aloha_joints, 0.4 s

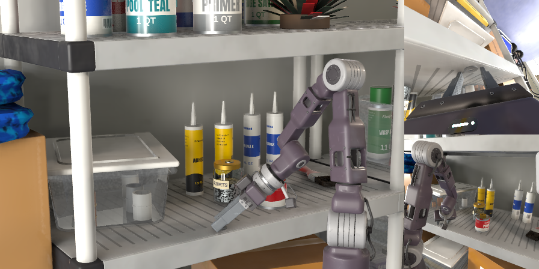R joints 31 10 49 137 85 27 -125, 383 208 17, 31 67 -68, -90 43 0, 49. Camera -1155 698 563, 94 -27 -20, -28 -96 -1
[0.540, 0.174, 0.848, 2.387, 1.476, 0.468, -2.189, 0.45]

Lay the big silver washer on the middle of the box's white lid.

[0.528, 0.184, 0.851, 2.386, 1.472, 0.450, -2.181, 0.07]
